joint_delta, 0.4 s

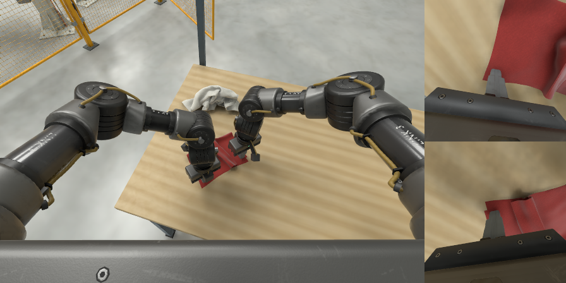R joints 71 10 -112 72 -61 -10 124, 512 -117 16, 0 0 -100, -49 87 0, 0. L joints 68 2 -112 84 -65 -20 23, 413 30 14, 0 0 -100, 50 -86 0, 0. Torso joints 865. Base. Head 0 58. Camera 119 0 747, 53 0 -85, 0 -100 0

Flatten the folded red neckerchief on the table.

R497499501496502499502501 L499500500498501500499500 B500500500
